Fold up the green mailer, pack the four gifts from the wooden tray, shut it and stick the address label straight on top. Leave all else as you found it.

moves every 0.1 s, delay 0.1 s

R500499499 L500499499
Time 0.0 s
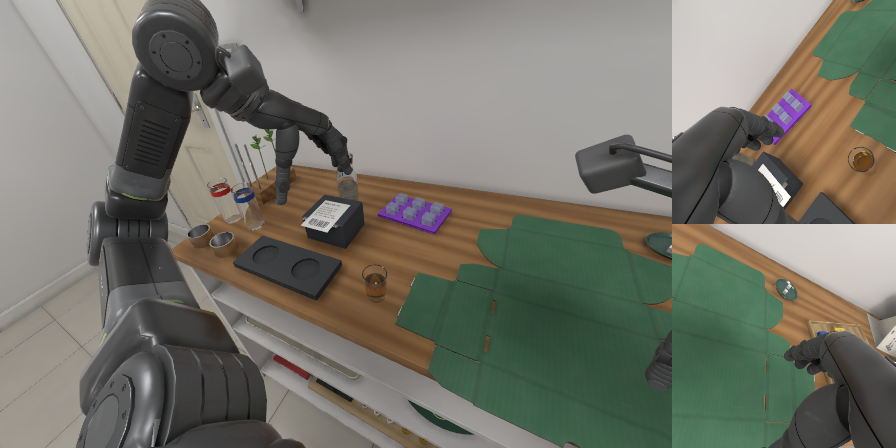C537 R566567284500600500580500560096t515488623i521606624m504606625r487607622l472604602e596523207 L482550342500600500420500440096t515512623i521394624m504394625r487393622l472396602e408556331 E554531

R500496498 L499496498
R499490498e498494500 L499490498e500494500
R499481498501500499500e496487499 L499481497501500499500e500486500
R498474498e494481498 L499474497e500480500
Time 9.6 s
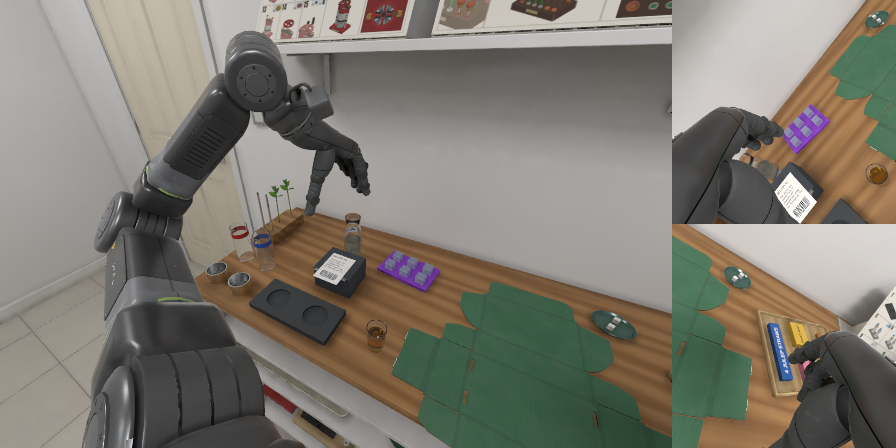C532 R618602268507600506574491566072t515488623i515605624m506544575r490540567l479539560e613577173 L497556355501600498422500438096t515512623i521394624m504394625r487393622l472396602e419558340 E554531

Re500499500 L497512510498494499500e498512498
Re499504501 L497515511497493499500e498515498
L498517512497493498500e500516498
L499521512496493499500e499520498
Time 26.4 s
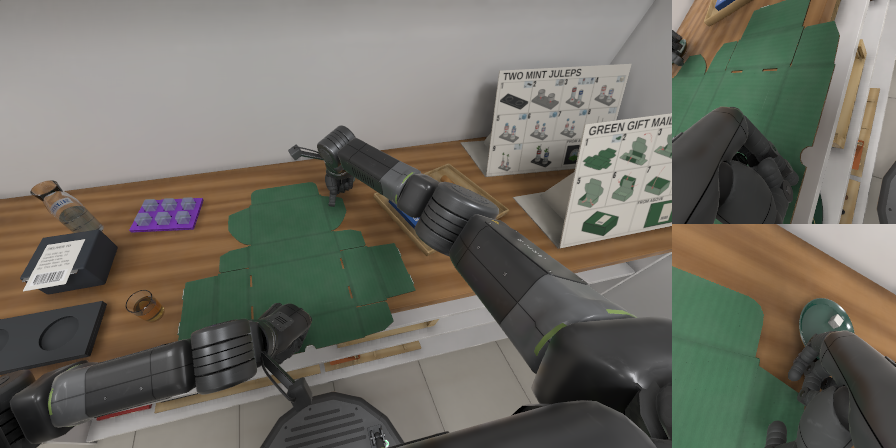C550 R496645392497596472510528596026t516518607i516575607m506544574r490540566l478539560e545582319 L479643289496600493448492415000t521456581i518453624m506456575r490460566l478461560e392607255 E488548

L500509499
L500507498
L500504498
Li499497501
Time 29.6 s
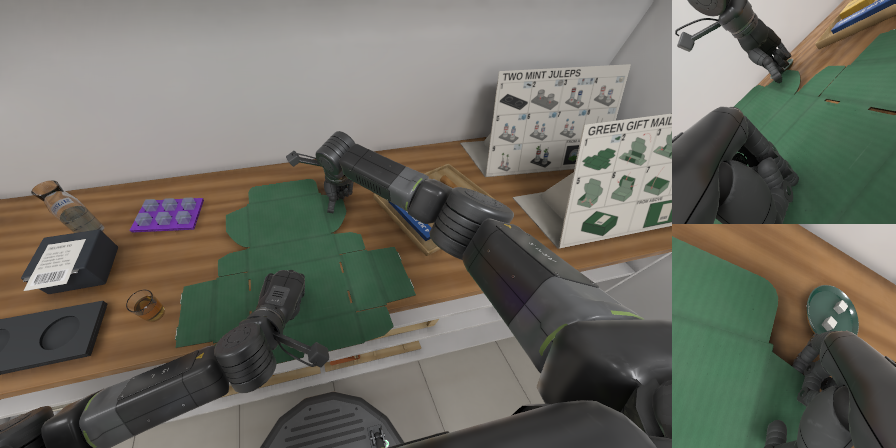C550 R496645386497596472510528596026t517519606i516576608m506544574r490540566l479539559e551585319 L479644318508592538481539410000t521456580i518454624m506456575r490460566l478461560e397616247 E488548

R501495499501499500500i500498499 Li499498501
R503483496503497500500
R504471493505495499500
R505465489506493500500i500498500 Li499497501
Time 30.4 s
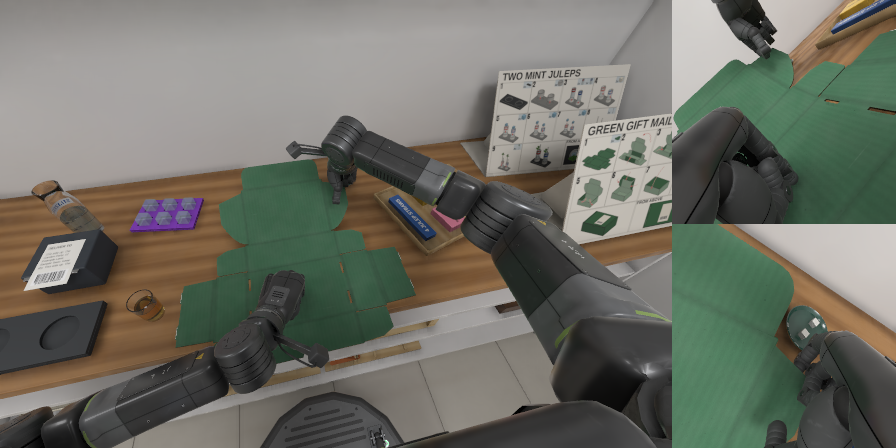C550 R499628380501598482497518598026t517518606i516576608m507543574r490540566l479539560e563582320 L479644317509592538481539410000t521456580i517453624m506456575r490460566l478461560e397616246 E488548

R507473478505492501500
R507474477505492501500i500496499 Li499497501
R508475476505492501500
R509478473505491501500
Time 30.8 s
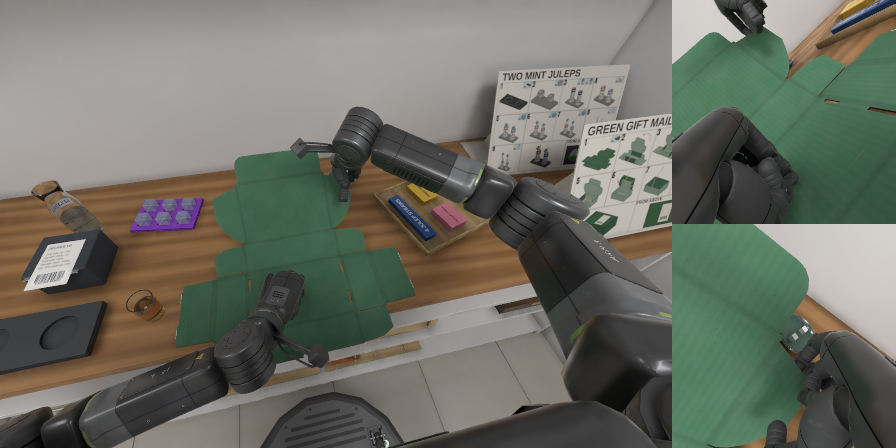C550 R501617372501599490486510598026t517518606i516577608m506543574r490540566l479539560e574579318 L479644317508592538481539410000t521456580i517453624m506456575r490460566l478461560e397616246 E488548

R509481471505491501500
R510482469505490501500
R510484468505490501500m500501501 Li499497501
R511488465504490502500i501496498
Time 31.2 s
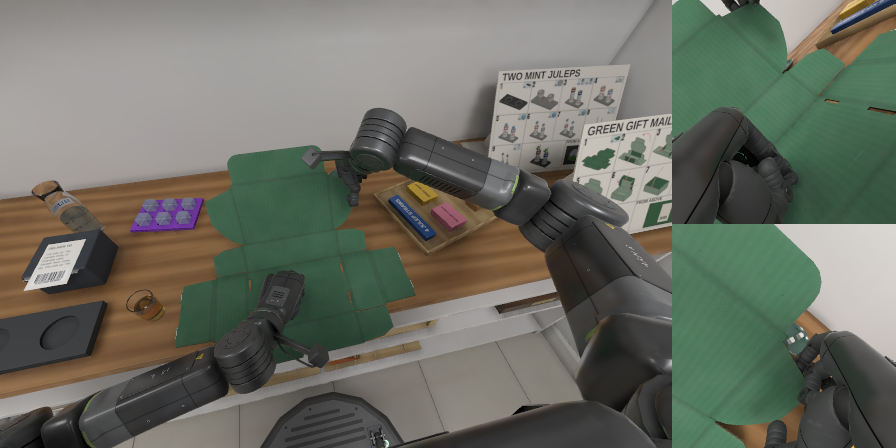C550 R505609361501600498473502596026t517518606i516576608m506543574r490540566l479539560e584577315 L479644317508592538481539410000t521456580i517452624m506456575r490460566l478461560e397616247 E488548

R511491463503491502500
R512493461502490501500i500496499m500500501e526494486
R512496461500490500500
R512501461499490500500
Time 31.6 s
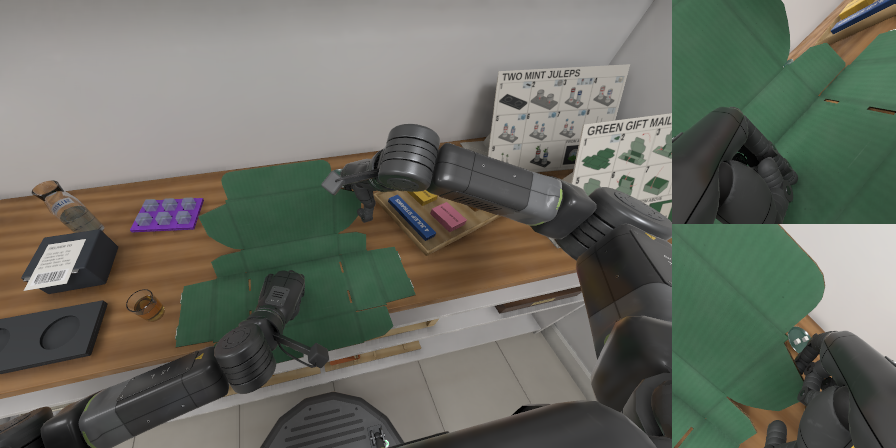C550 R509605345499600503459496591025t517518606i516574607m506544574r490540566l479539560e597575309 L478644318508592538481539410000t521456580i517452625m506456575r490460566l478461560e397616247 E488548

R513505462497490499500i500498500m500500501
R513509464496489498500
R512512467495489497500i500499500
R511515469494489497500i499500500
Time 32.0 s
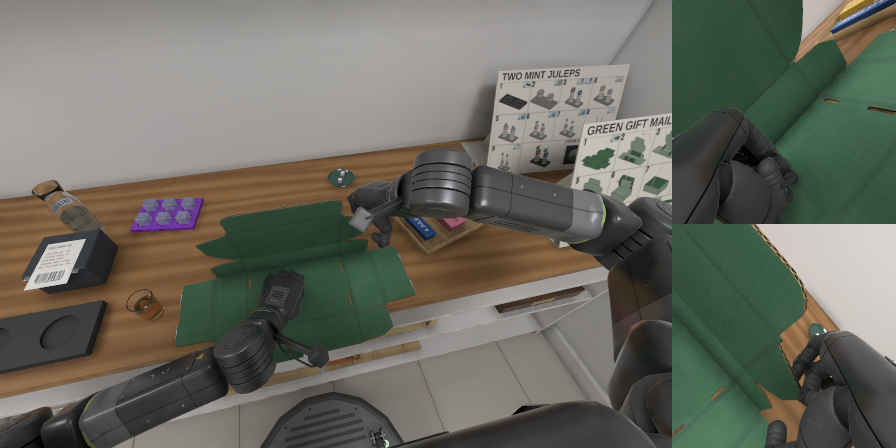C550 R514607332500600500448500586025t517518606i517573607m506544575r490540566l479539560e603575304 L478644318508592538481539410000t521456580i517452625m506456575r490460566l478461560e396616247 E488548

R507512478495492497500
R499500503499500500500i500501500
R491488527503508503500m500500499
R485484542505513504500i500501501
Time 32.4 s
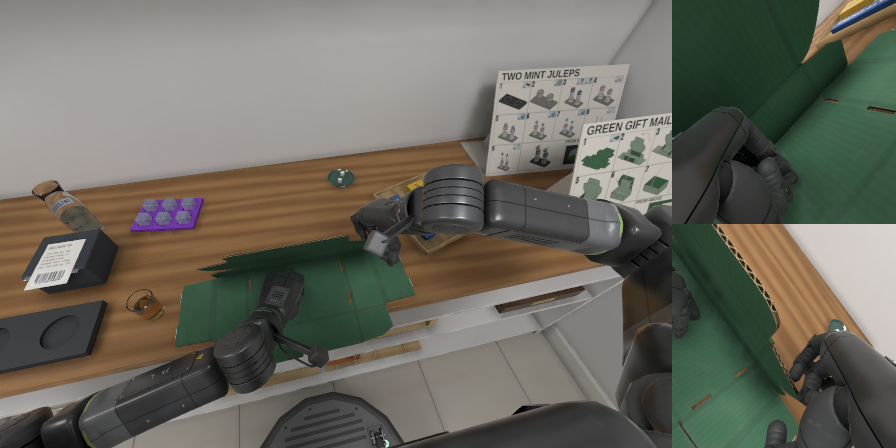C550 R516609327502600497443503582025t517518606i517574607m506544575r490540566l479539560e607575301 L478644318508592538481539410000t521456580i517451625m506456575r490460566l478461560e396616247 E488548

R484488545505513503500e475499520
R484494546503513501500
R485500547501512500500i500501500
R485505547498511499500m500500501
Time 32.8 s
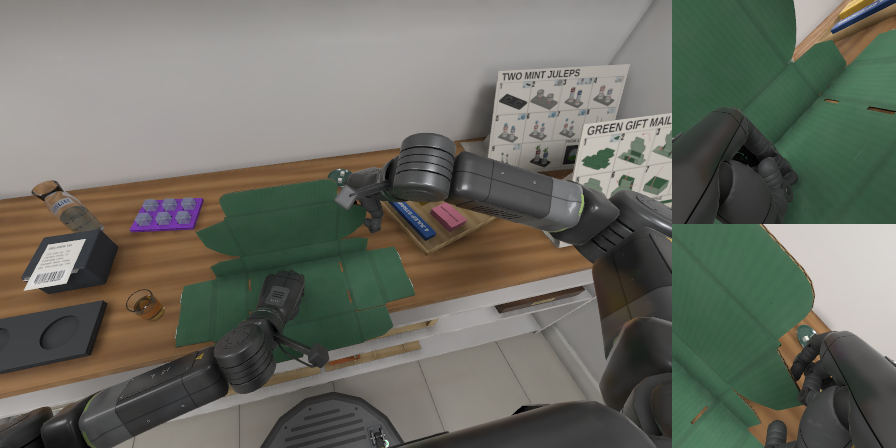C550 R509605346499600502460498592025t517518606i516575608m506543573r490540566l479539560e596576309 L478644318508592538481539410000t521456580i517452625m506456575r490460566l478461560e396616247 E488548

R486510547496510498500 Li500498500
R486515547493509498500m500500502
R486518546491508497500 Li500499500
R486516545490506497500m500500503 Li500498501
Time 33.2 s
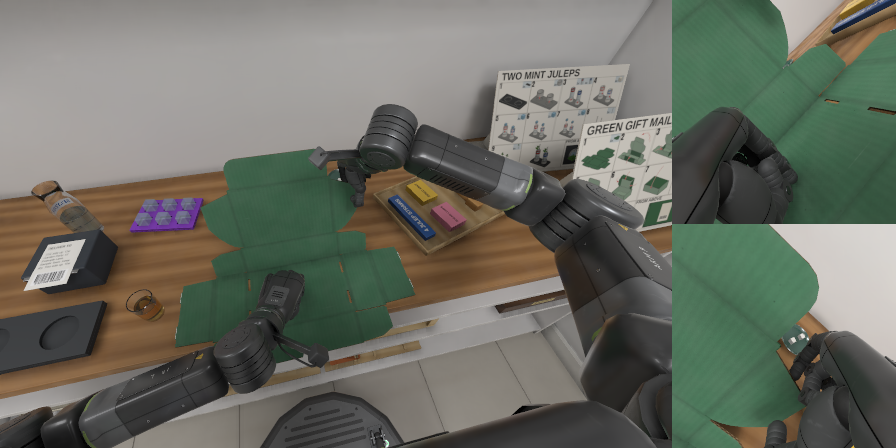C550 R505608362501600495471505596026t517518606i516576608m506544573r490540566l479539560e587576314 L478643318508592538481539410000t521456580i517451624m506456575r490460566l478461560e396616247 E488548

R487509543491503497500 L496504499i500499501
R489493544492500497500m500500501 L482492496498498501500i500499500
R489481543493497497500m500500499e460475516 L465482493499496501500e473481490
R488474540493495498500 L452482491500495500500i500501500e463474481
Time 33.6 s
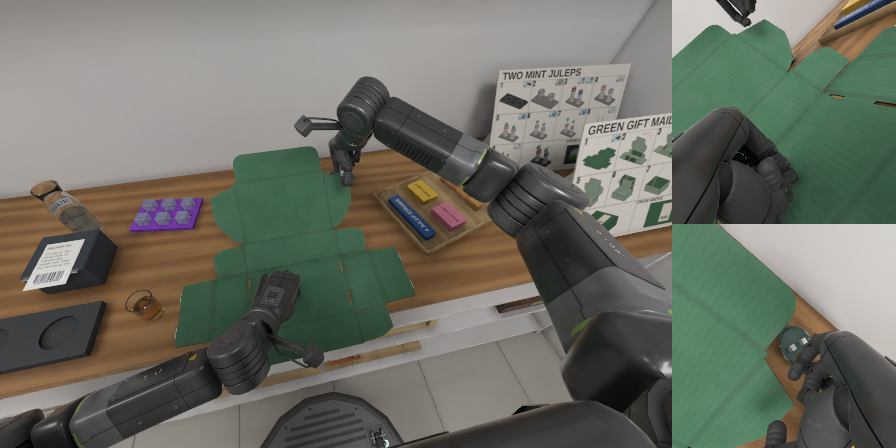C550 R501610378505598482475519595026t517518606i516576608m506543576r490540566l479539560e571574320 L474642316507593537482537409000t521456580i517451625m506456575r490460566l478461560e395615245 E488548

R489475534494495498500 L445491489500494500500e460470472
R493483520 L442498488500494500500i500501500e461468466
R498492507 L442498488500493500500e464464465
L443499488500493500500
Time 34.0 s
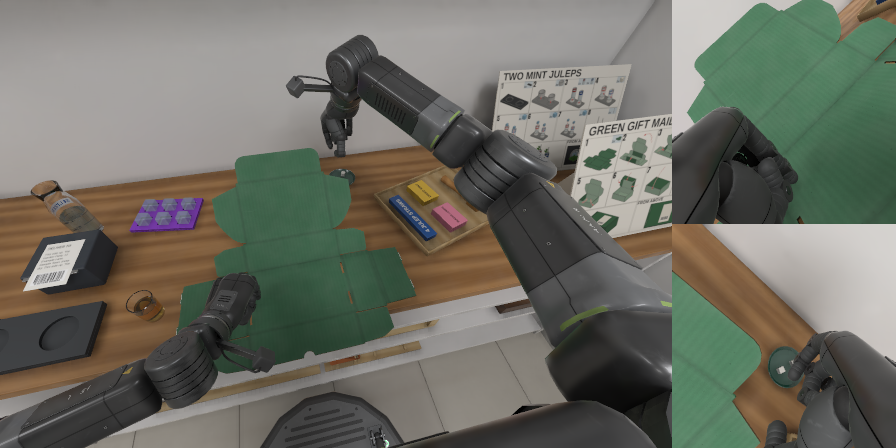C550 R498602389508596475470527592026t517518606i516576608m506543575r490540566l479539560e557564324 L454639312504593537490538408000t521456580i517451625m506456575r490460566l478461560e381604235 E488548

R502499500 L446500489500494500500
L454505491500495500500
L465511494500496500500
L481519496
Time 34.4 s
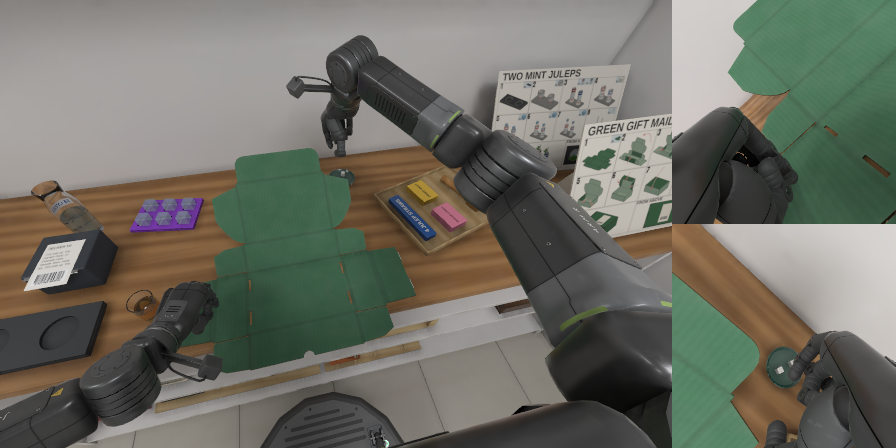C550 R498602389508597475470526592026t517518606i516576608m506543575r490540566l479539560e557564325 L433640309502593538497538407000t521456580i517452625m506456575r490460566l478461560e369589222 E488548

L493521498500499501500
L499515499
L500511498
hold
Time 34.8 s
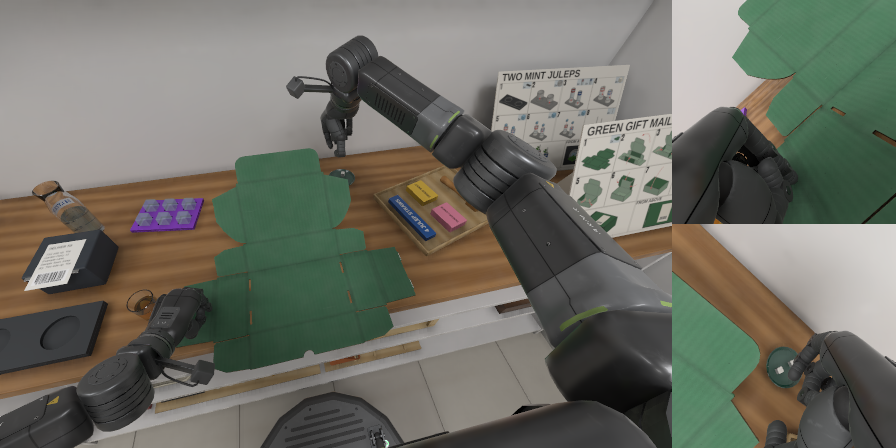C550 R497602390508597476470526592026t517518606i516576608m506543575r490540566l479539560e556564325 L429644309501592539498539408000t521456580i517451625m506456575r490460566l478461560e368588220 E488548

hold
Li500502500
hold
R500500501
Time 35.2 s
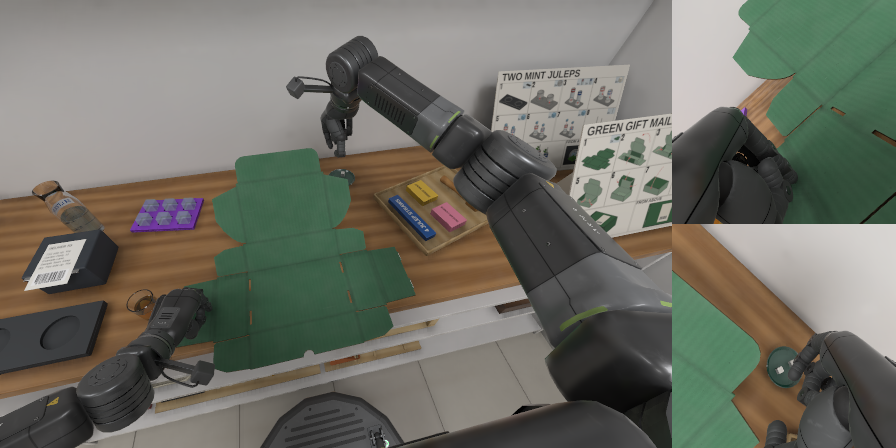C550 R497602389508597476470526592026t517518606i516576608m506543575r490540566l479539560e556564325 L430644309501592540498540408000t521456580i517451625m506456575r490460566l478461560e369588220 E488548

R500501502 Li500502499
Li501504499
hold
hold
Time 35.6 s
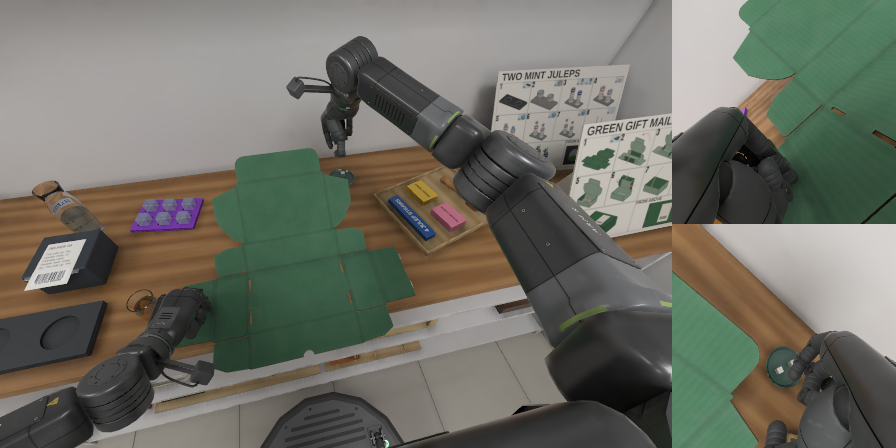C550 R497602390508597476470526592026t517518606i516576608m506543575r490540566l479539560e556564325 L429644309501592540498540408000t521456580i517452625m506456575r490460566l478461560e369588220 E488548

Rt501501501i500501501 Li500502499
Rt517509504i499511505m500500509r500500502 Li500502499
Rt540529500i501536506m498517538r499503524l500498508 Li500501500
R500499501t548548487i504552498m497565549r495536552l495511534
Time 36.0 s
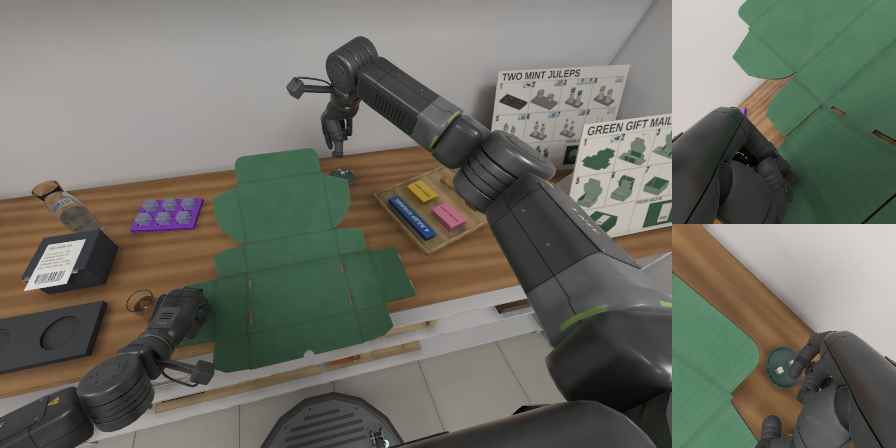C550 R497602390508597476470526592024t528524610i516584612m506543582r490540568l479539560e556564325 L429644309501592539498540408000t521456580i517453624m506456575r490460566l478461560e369588219 E488548

Rt532560472i508548487m498598521r493589538l485550542
Rt501557467i508526486m501588486r494593506l478578517
R500500501t487537478i507512490r497563479l484565492
Rt491516489i503504497m501509492r500514491l495530486
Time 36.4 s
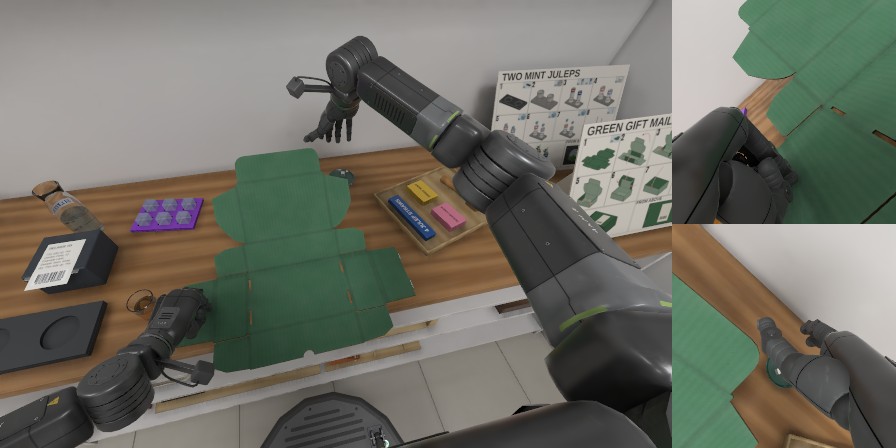C550 R497602390508597476470526592034t567593580i524638602m504646610r483630610l460602600e556564325 L429644309501592539498540408000t521456580i517452625m506456575r490460566l478461560e369588220 E488548

Rt495501501i497487512m499485510l501510492
Rt496484510i490455527m499440520r501470515l503492506
Rt486469514i491426525m501407492r504425504l509452514
Rt475459506i497427510m502418457r507412466l516424489
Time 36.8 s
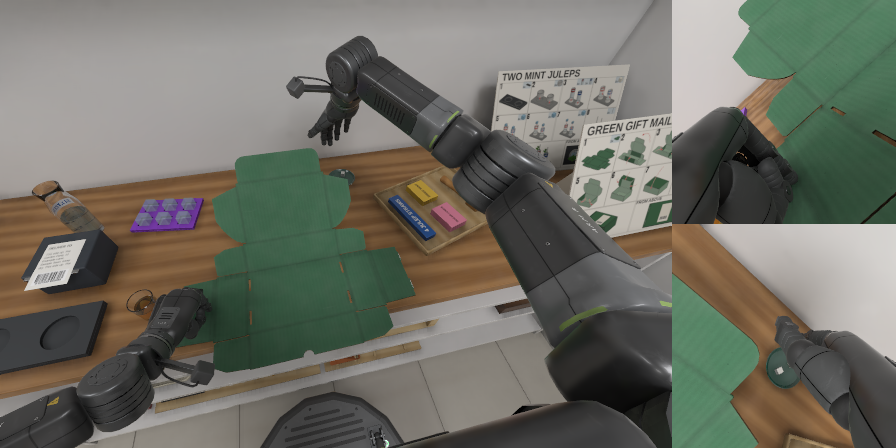C550 R497602390508597476470526592001t556592584i518611622m504606625r483617616l461612595e556564325 L429644309501592539498540408000t521456580i517452625m506456575r490460566l478461560e369588220 E488548

Rt471460495i500456499m500459452r506441450l514438463
Rt479474493i500485497m500491477l513474460
Rt488487496i500496499m501498493l504496480
Rt494497498i500498499m501500497r500500494l501500493
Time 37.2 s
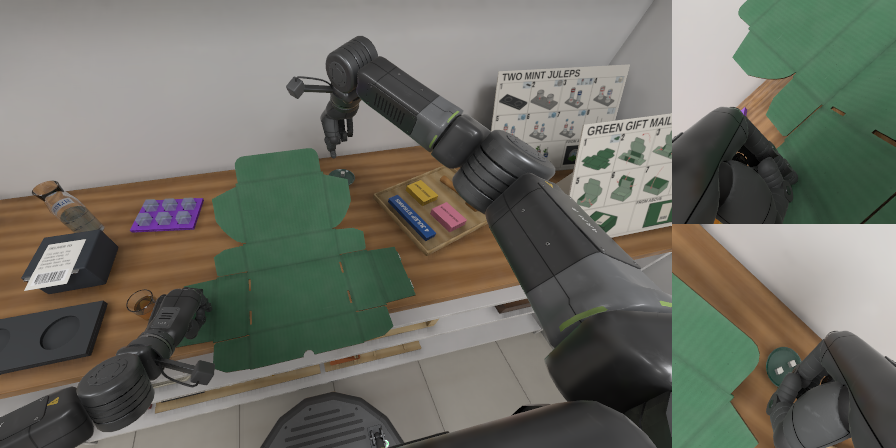C550 R497602390508597476470526592000t527547582i517552626m505544578r490540571l477538564e556564325 L429644309501592539498540408000t521456580i517452625m506456575r490460566l478461560e369588220 E488548

R499505500501500501500t498498499i500497499m501500497
R498518500504500502500t498498499
R497531497506500502500i500498500
R499535490506500502500i500499500
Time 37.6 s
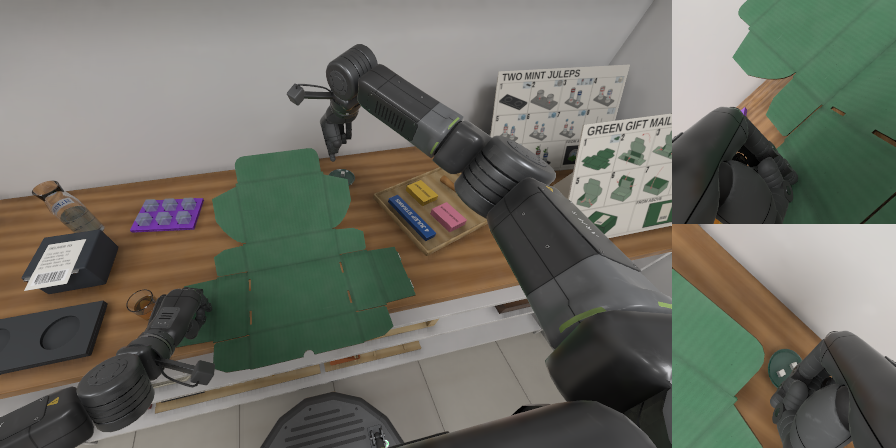C550 R497606390507598479470522593000t522545581i517549625m506544575r490540566l478539560e557566325 L430644309501592539498540408000t521456580i517452625m506456575r490460566l478461560e369588220 E488548

R500529482
R503517475
R503502472499500500500
R505487471498500499500
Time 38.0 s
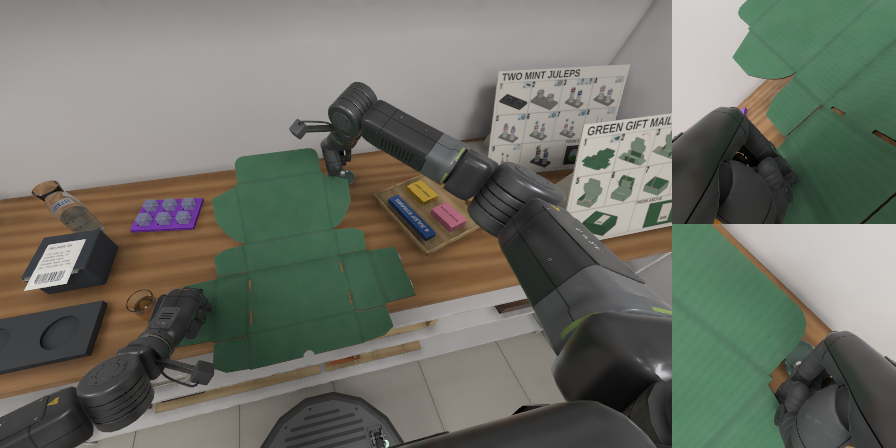C550 R497616382505598483470517594000t521544581i517548625m506544574r490540566l478539560e564575322 L429644309501592539498539408000t521456580i517452625m506456575r490460566l478461560e369588220 E488548

R505478471496499499500e516491499
R505475471496498499500
R505477469496498498500
R506481466496498498500
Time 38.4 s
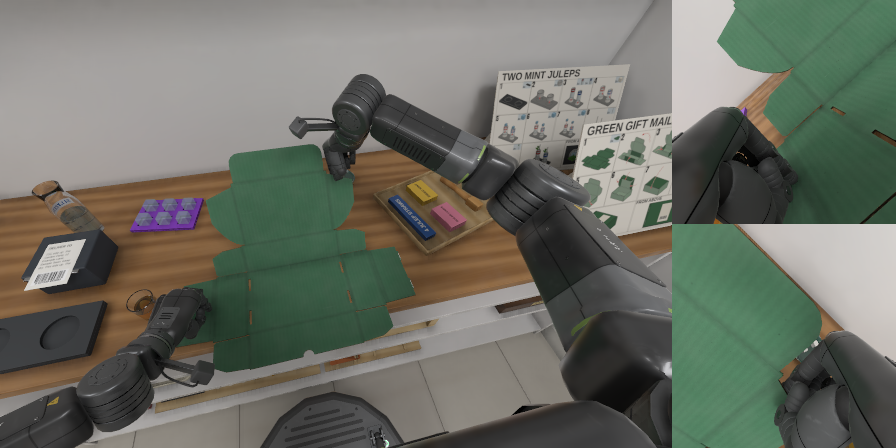C550 R499608370507598480468521593000t521544581i517548625m506544574r490540566l478539560e571573321 L429644309501592539498540408000t521456580i517452625m506456575r490460566l478461560e368588220 E488548

R506484465496498498500
R507486463495498499500
R506488463495498499500 Li500501499
R505492463495498498500
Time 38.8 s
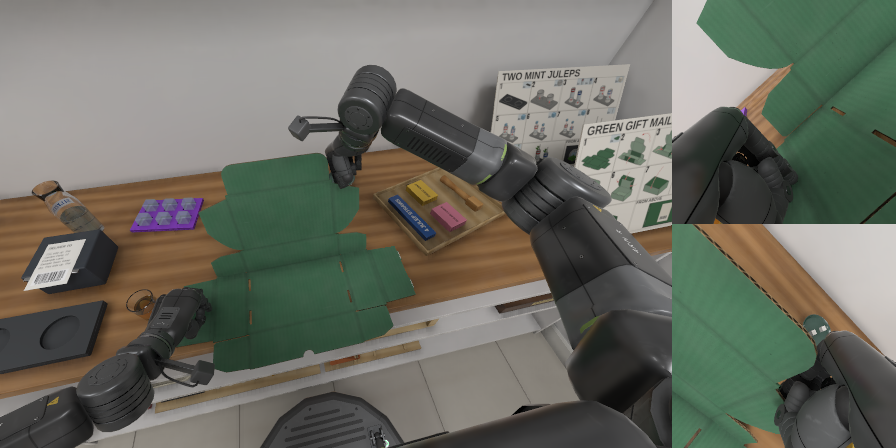C550 R502601354509596475466527590000t521544581i517549625m506544574r490540566l478539560e577572320 L429644309501592539498539408000t521456580i517452625m506456575r490460566l478461560e368588220 E488548

R504497462495497498500i500498499
R503502462494496498500e506500498 Li500501499
R501506462493496497500
R498510464493496497500i500500501
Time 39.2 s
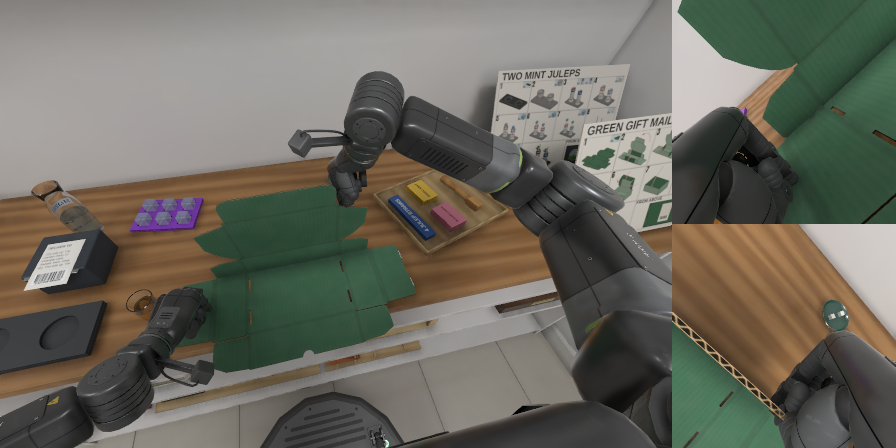C550 R503601340512595470464533587000t521544581i517548624m506544574r490540566l478539560e580572319 L429644309501592539498539408000t521456580i517453624m506456575r490460566l478461560e368588220 E488548

R492514469495496498500i500501501e498501500
R484520478497496499500i500498500e492498503 Li500500499
R477525486498496499500i501497499 Li500499500
R473528492499497500500
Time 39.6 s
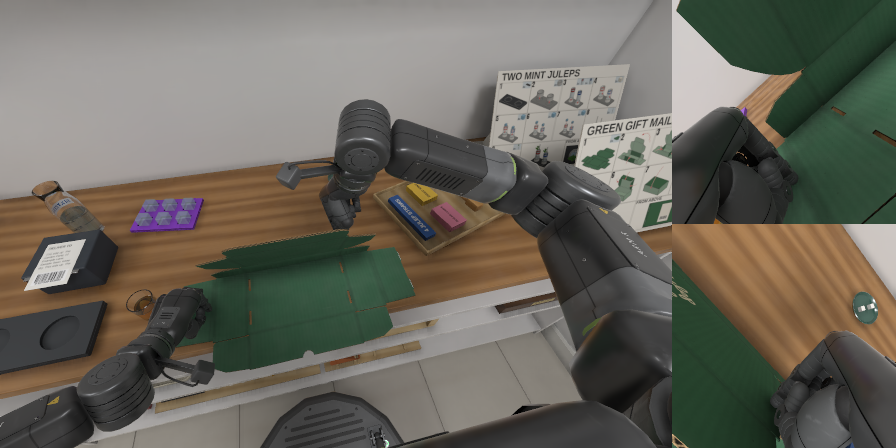C550 R500607329517592466460538583000t521544581i517548625m506544574r490540566l478539560e579572319 L429644309501592540498540408000t521456580i517453624m506456575r490460566l478461560e368588220 E488548

R471529496501498501500i500499500 Li500498500
R470528499502500501500 Li500497500
R469528502503500502500
R470527503504499503500i500501500 Li499496500
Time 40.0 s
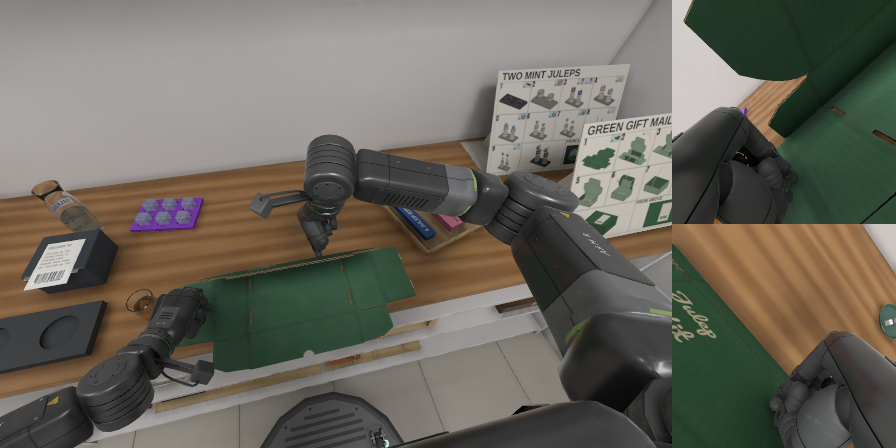C550 R489618327517593467458537583000t521544581i518546624m506544574r490540566l478539560e570577320 L429644309501592539498539408000t521456580i517452624m506456575r490460566l478461560e368588220 E488548

R470527504506498503500
R470527503508497504500i499502501 Li499496501
R471525503510495506500i499503501e484519494 Li499495501
R476523502510494507500 Li499495501
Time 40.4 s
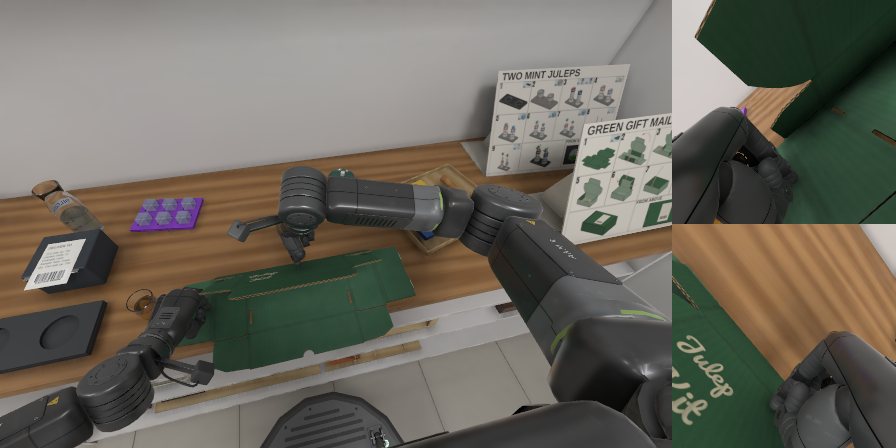C550 R477628329514596475454528584000t521544581i517547624m506544574r490540566l478539560e561583320 L430644309501592539498539408000t521456580i517451625m506456575r490460566l478461560e369588220 E488548

R485519501510493507500i500501500
R493517499511493507500 Li499495501
R498516498511493507500i498511505
R500518496510493507500i497515507
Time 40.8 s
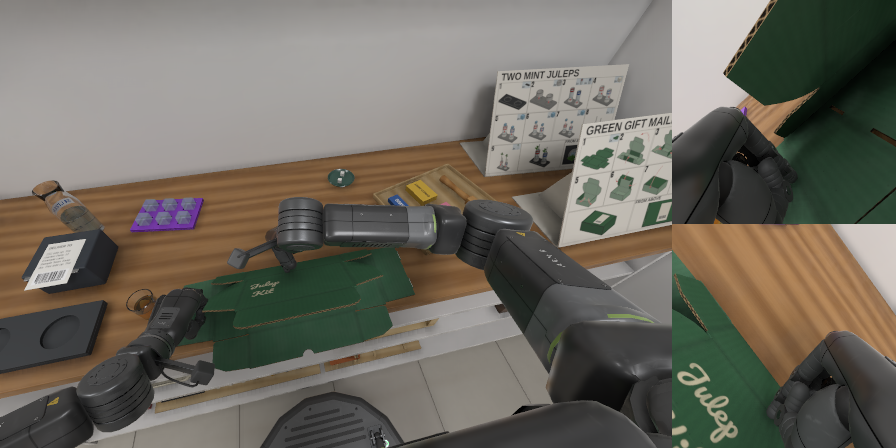C550 R471634330506599490445512582000t521544581i520535618m506544574r490540566l478539560e560588318 L429644309501592539498539408000t521456580i517450625m506456575r490460566l478461560e368588220 E488548

R500519495508494506500 Li499495501
R501519495505496504500i497517508
Ri495524509
Ri496520508
